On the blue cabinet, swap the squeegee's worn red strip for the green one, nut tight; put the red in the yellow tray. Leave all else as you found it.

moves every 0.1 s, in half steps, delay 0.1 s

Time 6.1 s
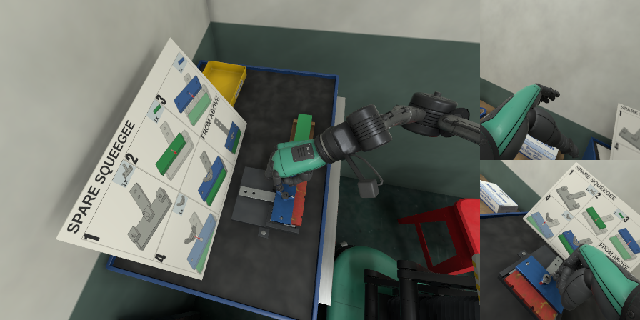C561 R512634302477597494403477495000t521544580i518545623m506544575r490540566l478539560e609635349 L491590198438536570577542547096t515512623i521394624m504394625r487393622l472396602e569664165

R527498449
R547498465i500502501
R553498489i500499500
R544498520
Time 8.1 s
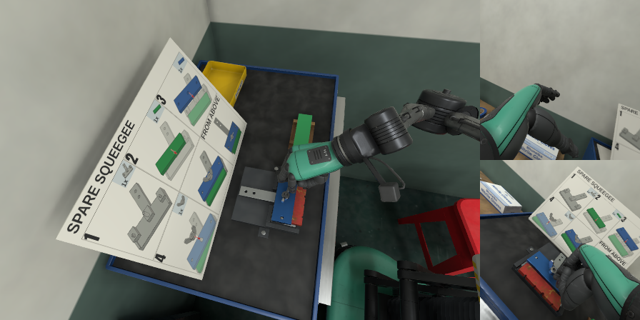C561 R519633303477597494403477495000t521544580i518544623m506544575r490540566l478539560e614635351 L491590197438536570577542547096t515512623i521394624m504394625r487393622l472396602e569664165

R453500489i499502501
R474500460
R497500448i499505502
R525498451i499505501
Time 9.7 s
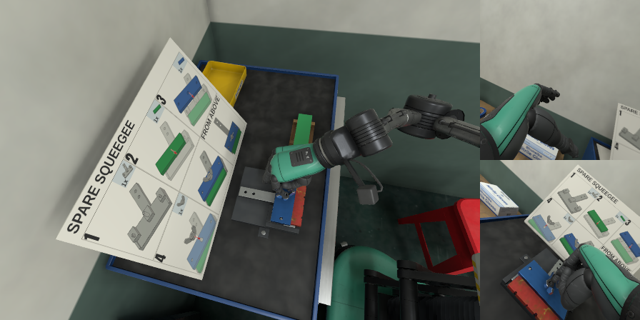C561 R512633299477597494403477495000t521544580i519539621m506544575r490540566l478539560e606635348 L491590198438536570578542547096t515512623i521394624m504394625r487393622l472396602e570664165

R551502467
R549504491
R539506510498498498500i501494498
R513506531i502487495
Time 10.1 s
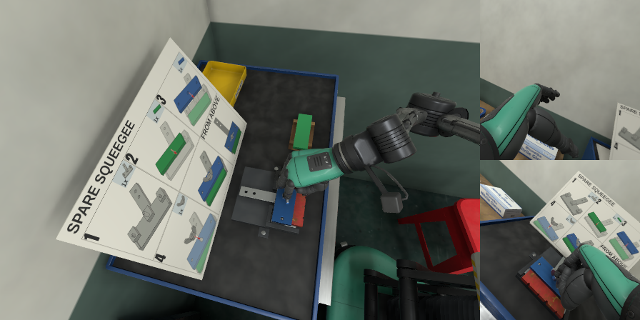C561 R520632298476597494403476496000t521544580i516556627m506544575r490540566l478539560e611635350 L491591198438536570578542547096t515512623i521394624m504394625r487393622l472396602e570664165

R488506545i502483494
R464502540i501494498
R452500519i499504502
R456498486i499506503
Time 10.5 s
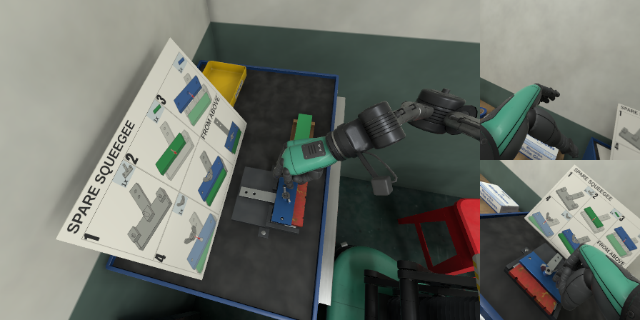C561 R516633304477597493403477495000t521544580i518541622m506544575r490540566l478539560e613634351 L491590198438536570577542547096t515512623i521394624m504394625r487393622l472396602e570664165

R472498461i499504502
R499498448i499504501
R525498449i499504501
R545498465i499505502
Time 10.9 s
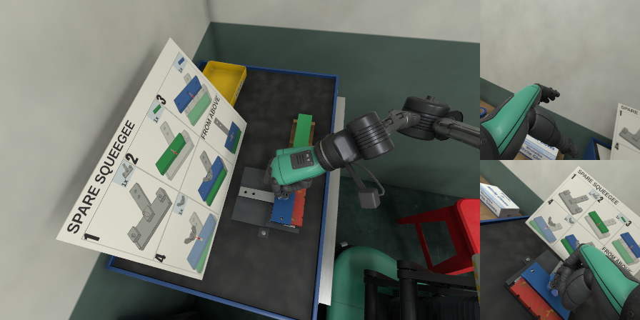C561 R513632296477597494403477495000t521544580i517549625m506544575r490540566l478539560e605636347 L491590198438536570578542547096t515512623i521394624m504394625r487393622l472396602e569664165

R555500487i499504501
R544500516i500502501
R524500540i500497499
R502500544i501494499
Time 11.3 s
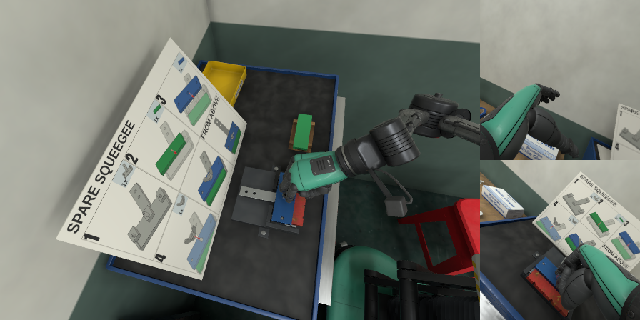C561 R521632296476597493403476494000t521544580i517557627m506544575r490540566l478539560e612636350 L491590197438536570577542547096t515512623i521394624m504394625r487393622l472396602e570664165

R490500543i500493498
R494500525i500494498
R505494508i500495498
R509476491i500499500
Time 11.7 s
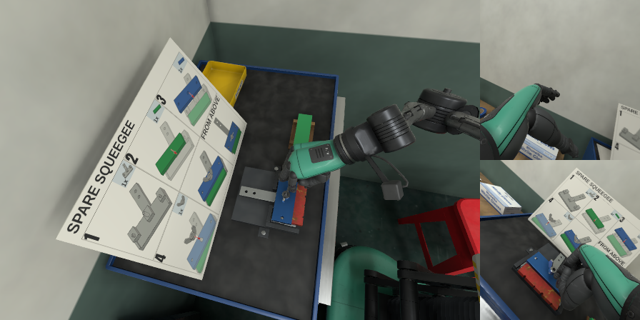C561 R521632302477597493403477495000t521544580i517547624m506544575r490540566l478539560e615634351 L491590198438536570578542547096t515512623i521394624m504394625r487393622l472396602e570664165

R505460485
R480460502
R458472524
R465486528i500501500
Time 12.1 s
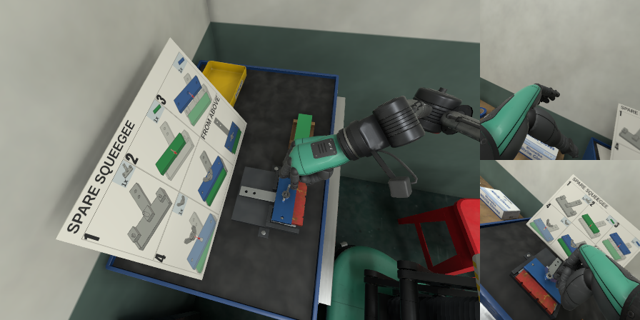C561 R518625302477597493403477495000t521544580i517547624m506544575r490540566l478539560e608632350 L491590197438536570577542547096t515512623i521394624m504394625r487393622l472396602e570664165

R485494514
R498498502
Ri500502501
R502500498i500502501
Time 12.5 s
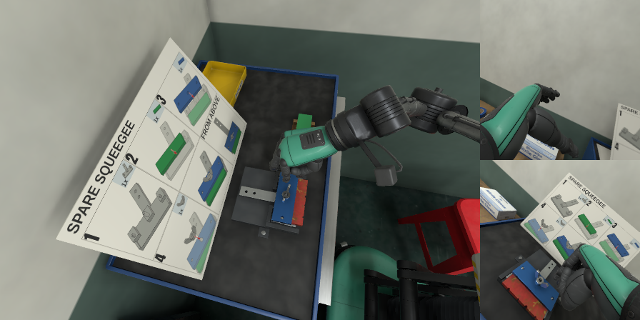C561 R516624304477597493403477495000t521544580i518546624m506544575r490540566l478539560e607632350 L491590197438536570578542547096t515512623i521394624m504394625r487393622l472396602e570664165

R511506493
R523512486
R528520481
R528526481
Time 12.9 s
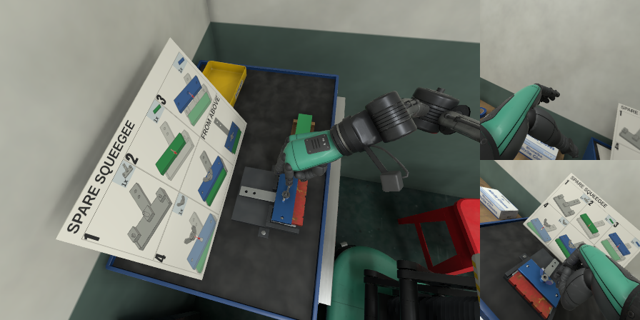C561 R519626302477597493403477495000t521544580i518547624m506544575r490540566l478539560e610633350 L491590198438536570578542547096t515512623i521394624m504394625r487393622l472396602e570664165

R519530488
R508530497
R497520508
R490508517
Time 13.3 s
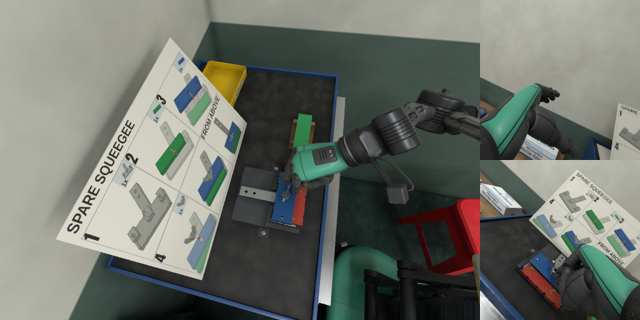C561 R522632301477597493403476495000t521544580i518547624m506544575r490540566l478539560e614635351 L491590198438536570578542547096t515512623i521394624m504394625r487393622l472396602e570664165

R474500523
R462498522
R457498508i499503501
R459500492
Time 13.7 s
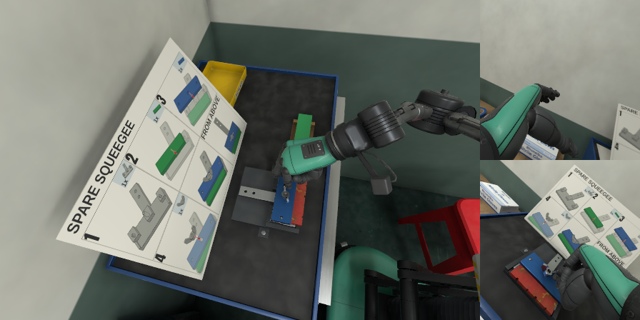C561 R515632304477597493403477495000t521544580i518544623m506544575r490540566l478539560e611635350 L491590198438536570577542547096t515512623i521394624m504394625r487393622l472396602e570664165

R473500472
R488500461i499506502
R502500464
R510498475i499504501
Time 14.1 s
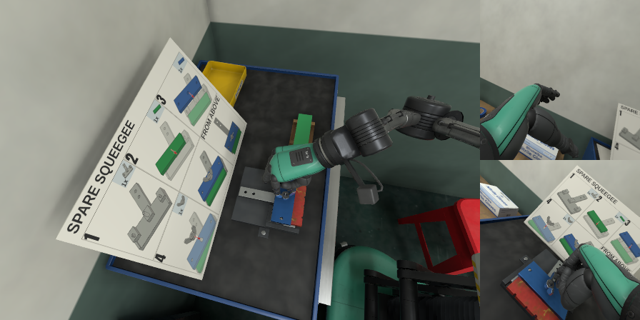C561 R512632299477597494403477495000t521544580i517549625m506544575r490540566l478539560e605636347 L491590198438536570578542547096t515512623i521394624m504394625r487393622l472396602e569664165

R505496489
R494492503
R491476511
R498460516i500501500
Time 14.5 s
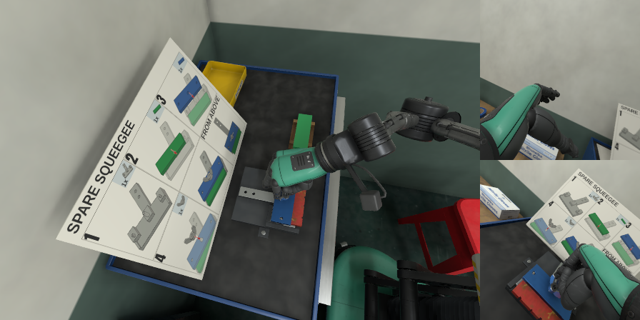C561 R511630298477597493403477495000t521544580i517548625m506544575r490540566l478539560e603636346 L491590197438536570578542547096t515512623i521394624m504394625r487393622l472396602e570664165

R517460527i500501500
R534472535
R529486527i500502501
R513494513i500502501
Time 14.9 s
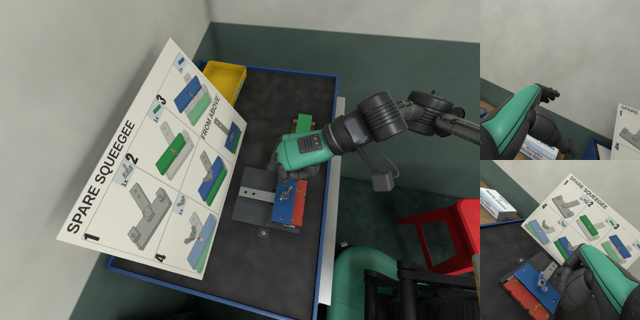C561 R515624303477597494403476495000t521544580i518546624m506544575r490540566l478539560e606633349 L491590197438536570578542547096t515512623i521394624m504394625r487393622l472396602e570664165

hold
hold
hold
Rt500501506i499507502
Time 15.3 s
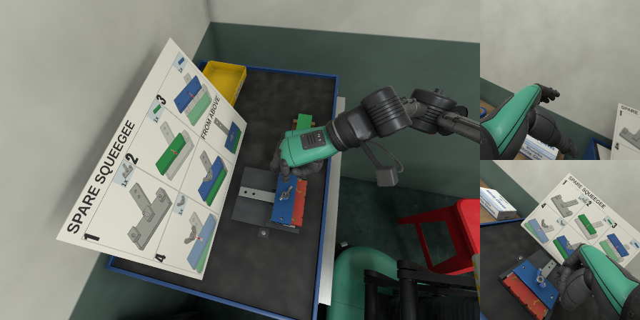C561 R516624304477597493403477495000t521544580i518548625m506544575r490540566l478539560e607633350 L491590197438536570578542547096t515512623i521394624m504394625r487393622l472396602e570664165

Rt498494527i497525504
Rt496471542i497544502
Rt495452535i498548497l501500500
Rt496452515i500535495
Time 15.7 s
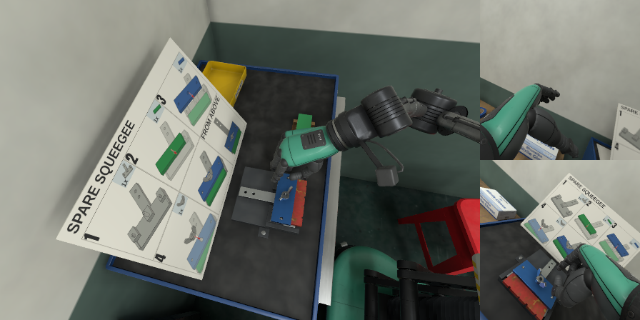C561 R516624304477597493403477495034t517518623i514589628m506544575r490540566l478539560e607633350 L491590198438536570578542547096t515512623i521394624m504394625r487393622l472396602e570664165

hold
Rt500487497
hold
Rt500501500i500499500
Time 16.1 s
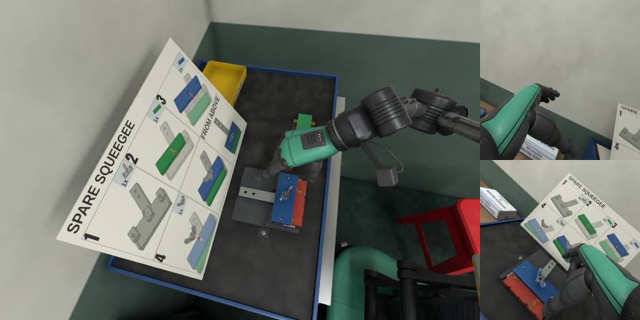C561 R516624304477597493403477495070t515489623i515605624m506544575r490540566l478538560e607633350 L491590198438536570578542547096t515512623i521394624m504394625r487393622l472396602e570664165

R500502498502506498500t500510501i500494501
R499504494501514492500t500515501i500489501
R497508490501522488500t500514498i500490500
R497512486502530484500t500512491i500493498
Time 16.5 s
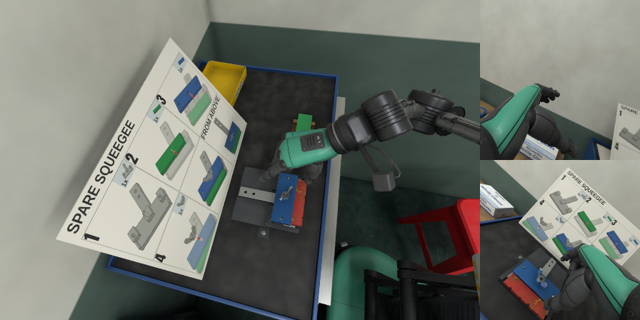C561 R516625303480598495402480502053t515500624i515594627m506544575r490540566l478538560e605632349 L491590198438536570577542547096t515512623i521394624m504394625r487393622l472396602e570664165

R496516484502538480500t500513483i500492490
R496518480504544476500i501489483
R496522484504540478500t501510491i501490485e447482473
R497528488502528484500t501510497i501491492e471478491
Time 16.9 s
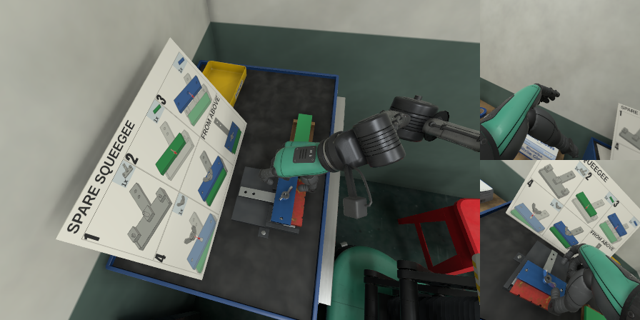C561 R516628300495600500404495528031t516516608i516580612m506544575r490540566l478538560e594631343 L491590198438536570577542547096t515512623i521394624m504394625r487393622l472396602e570664165

R499530494501516492500t501511499i501490498e492486503
R502530498t501509499i501490499
R502526500t501506500i502488500
R500524500i501489500
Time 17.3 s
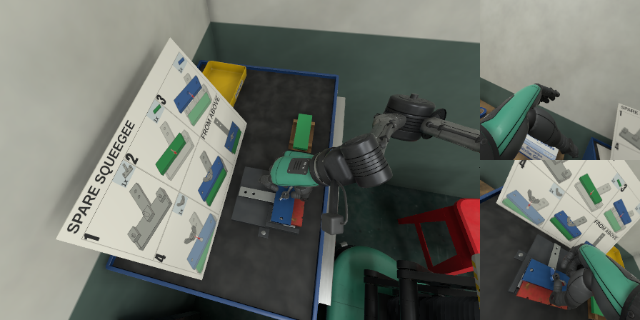C561 R516635299500600501408500538013t517528606i517568608m506544574r490540566l478538560e591629343 L491590198438536570578542547096t515512623i521394624m504394625r487393622l472396602e569664165

R500516500t500504500i500495500
R500508500t500506500i501496500
Rt499496500i500498499
Rt500498498i501496497m500500498r500500498l501501498
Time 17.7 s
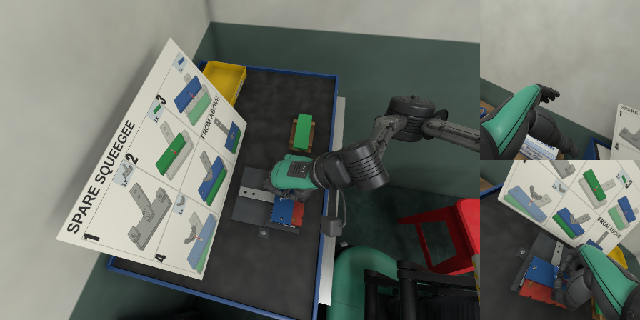C561 R516637299500600501407500538005t517532607i518560609m506544574r490540566l478538560e592630343 L491590197438536570577542547096t515512623i521394624m504394625r487393622l472396602e569664165

Rt500499498i501495497m500500497r500500497l501500497
Rt501504498i501493497m500500497r500500497l501500497
Rt501505499m500500497r500500497l501500497
Rt500506498i501493497m500500497r500500497
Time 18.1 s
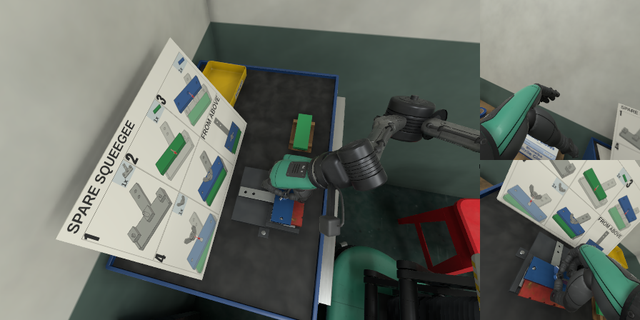C561 R516637299500600501407500538005t517530606i518558607m506544571r490540562l479539556e592630343 L491590198438536570578542547096t515512623i521394624m504394625r487393622l472396602e569664165

Ri502491496m500500497r500500497l501500498
R500500500500480498500m500500497r500501497l500500498
R498500500500448498500m500500497l500500498
R498500498498426500500m500500497r500501497l500501498
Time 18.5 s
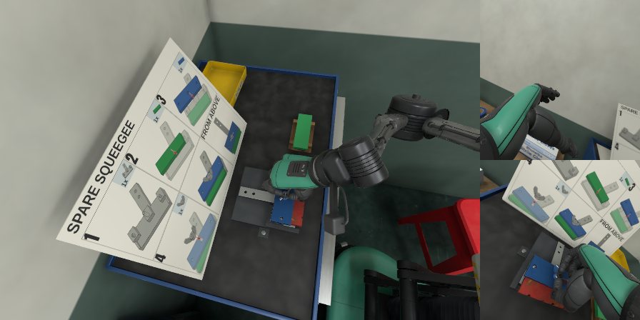C561 R516637299501600501404501528005t518532607i519559608m506544567r490541559l479539554e593630344 L491590198438536570578542547096t515512623i521394624m504394625r487393622l472396602e569664165

R498500498498420500500
R500500498498420500500m500501497r500501498l500501499
R500500498498420498500
R500494498498438500500
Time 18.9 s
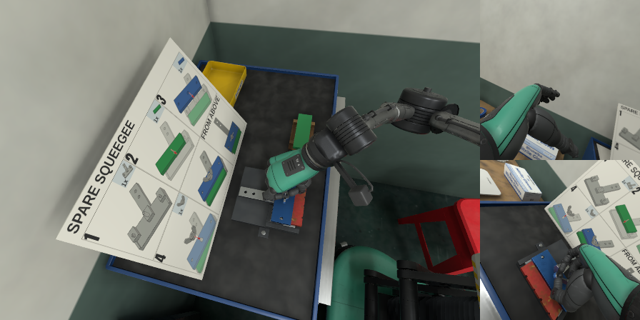C561 R515637299500600501404501472005t518532607i519559608m506545564r490542557l479540552e600629348 L491590198438536570578542547096t515512623i521394624m504394625r487393622l472396602e569664165

R500482498r499501499l500501499
R497474510500492500500
R495472527500500500500
R491480551500502500500
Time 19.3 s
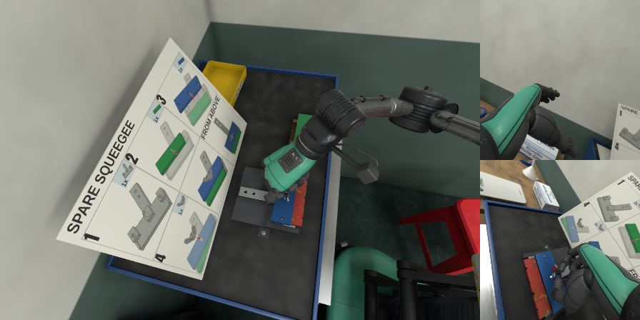C561 R515633301501600500412501453005t518532607i519558609m506545563r489543556l478541551e599628348 L491590197438536570578542547096t515512623i521394624m504394625r487393622l472396602e569664165

R487488574
R482496588500502500500
R481500594500502500500
R482508588500504500500
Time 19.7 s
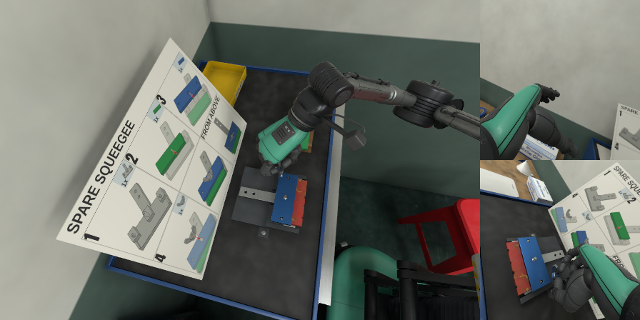C561 R512632318501600500411500454005t518532607i519558609m506545563r489543556l478541551e602625351 L491590198438536570578542547096t515512623i521394624m504394625r487393622l472396602e569664165

R485520576
R491538551
R497550526
R501554508
